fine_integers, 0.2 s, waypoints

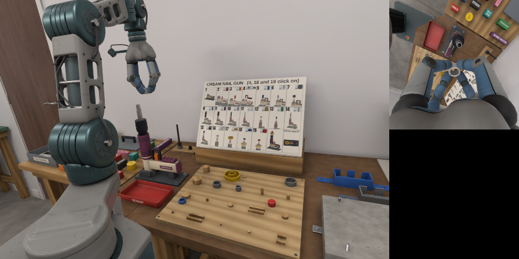R 546 113 349, 0 -1 -100, 92 -40 1, 21, tips 0 -19 158, 21 0 157, 0 21 157, -20 0 157. Base. Camera -156 -351 446, 88 37 -31, 35 -93 -11
54648,11294,34885,26221,17176,-25,2112,0,-1915,15752,2060,0,15710,0,2098,15747,-1991,0,15717,0,0,0

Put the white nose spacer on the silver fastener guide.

54424,14714,35575,25825,17900,40,618,0,-1014,15326,870,0,15184,0,781,15116,-812,0,15191,0,1,0
